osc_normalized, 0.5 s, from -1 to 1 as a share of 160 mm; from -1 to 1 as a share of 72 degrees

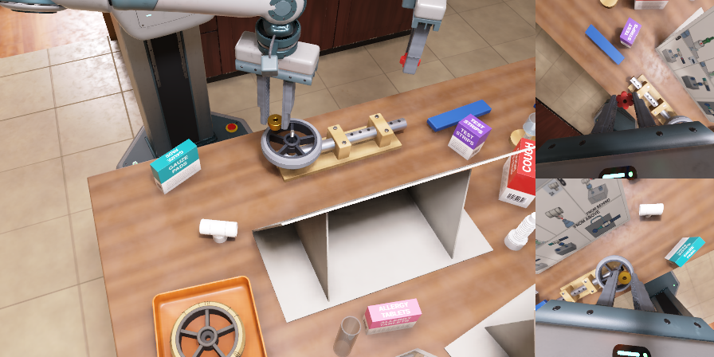R 597 30 166, -1 0 -100, -70 -71 1, 29. L 594 340 183, 0 0 -100, 75 -67 0, 35. Camera 1137 -265 806, -53 27 -80, 46 89 0

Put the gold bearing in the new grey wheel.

[-0.006, 0.131, -0.008, 0.000, 0.000, 0.000, 0.70, -0.001, -0.002, 0.001, 0.000, 0.000, 0.000, 0.60]
